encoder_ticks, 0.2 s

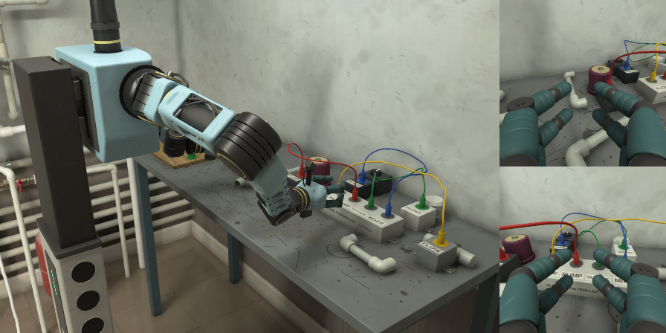R joints 61 86 -113 118 -72 -48 -125, 487 -335 986, 98 18 -12, 18 -98 0, 24, tips 18 -20 131, 19 20 131, -19 20 131, -19 -20 131. L joints 60 40 -111 125 -37 -79 -166, 463 48 996, 95 -25 -18, -26 -97 -1, 24, tips 19 20 131, 19 -20 131, -19 -20 131, -19 20 131. Torso joints 775. Base. Camera -322 -1155 1511, 51 77 -38, 83 -56 -2
2743,3026,760,3388,1229,1507,628,24,18,-20,131,19,20,131,-19,20,131,-19,-20,131,2727,2500,786,3466,1632,1149,162,24,19,20,131,19,-20,131,-19,-20,131,-19,20,131,775,0,0,2048

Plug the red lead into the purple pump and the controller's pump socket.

done
